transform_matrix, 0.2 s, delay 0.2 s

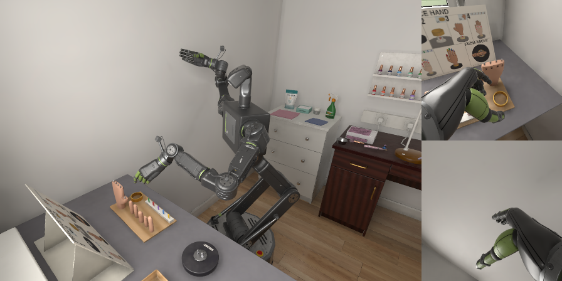R 275 -280 672, 88 39 27, 37 -92 13, 96, tips 15 -12 123, 21 106 124, 4 106 125, -13 107 122, -28 104 102. L 585 137 139, 28 -49 -82, -87 -50 0, 49, tips 16 -3 124, 15 -91 125, 6 -44 74, -10 -40 66, -22 -39 60. Base. Camera 535 1161 789, -25 -87 -42, -96 27 1
right matrix: -0.299 0.368 0.881 0.275 0.019 -0.920 0.391 -0.280 0.954 0.133 0.268 0.672; gripper: 0.096; thumb: 0.015 -0.012 0.123; index: 0.021 0.106 0.124; middle: 0.004 0.106 0.125; ring: -0.013 0.107 0.122; little: -0.028 0.104 0.102
left matrix: 0.414 -0.866 0.281 0.585 -0.713 -0.501 -0.491 0.137 0.566 0.004 -0.824 0.139; gripper: 0.049; thumb: 0.016 -0.003 0.124; index: 0.015 -0.091 0.125; middle: 0.006 -0.044 0.074; ring: -0.010 -0.040 0.066; little: -0.022 -0.039 0.060
base: 0.000 0.000 0.000

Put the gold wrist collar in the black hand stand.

right matrix: -0.298 0.368 0.881 0.275 0.019 -0.920 0.391 -0.280 0.954 0.134 0.267 0.672
left matrix: 0.438 -0.856 0.275 0.604 -0.728 -0.517 -0.449 0.137 0.527 -0.003 -0.850 0.090; index: 0.014 -0.091 0.125; middle: 0.007 -0.044 0.074; little: -0.021 -0.039 0.060
